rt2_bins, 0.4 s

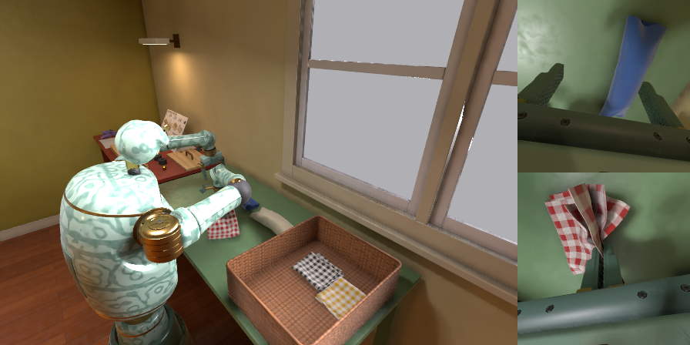R 450 113 77, -2 -7 -100, 44 89 -7, 3. L 552 369 166, 14 0 -99, 99 1 14, 103. Base. Camera -69 -872 819, 54 73 -43, 80 -60 0

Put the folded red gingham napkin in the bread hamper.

0 125 123 141 128 128 128 253 128 128 128 128 128 128 17 128 128 128
